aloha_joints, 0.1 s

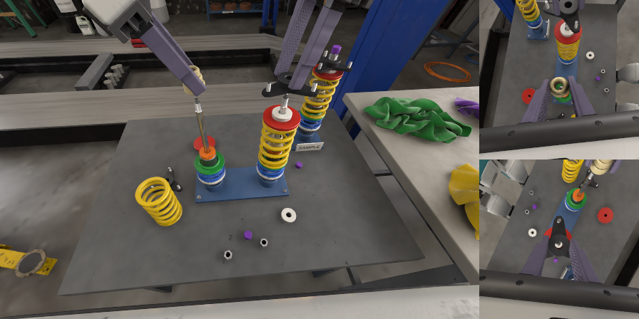R joints 107 30 -79 78 -66 104 -55, 481 -117 1099, -9 24 -97, 94 34 0, 40. L joints 92 34 -59 96 -79 93 -10, 478 57 1097, 12 -47 -88, -97 -25 0, 36. Torso joints 322. Base. Head -3 52. Camera 145 -5 1284, 61 -4 -79, -6 -100 0
[1.607, 0.587, -1.038, 1.670, -1.380, 1.622, -0.167, 0.28, 1.867, 0.531, -1.372, 1.353, -1.147, 1.820, -0.956, 0.32, 0.322, 0.000, 0.000, 0.000, -0.061, 0.909]

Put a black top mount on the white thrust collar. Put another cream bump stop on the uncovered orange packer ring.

[1.602, 0.589, -1.039, 1.675, -1.382, 1.618, -0.166, 0.13, 1.866, 0.531, -1.372, 1.352, -1.148, 1.822, -0.965, 0.24, 0.322, 0.000, 0.000, 0.000, -0.061, 0.909]
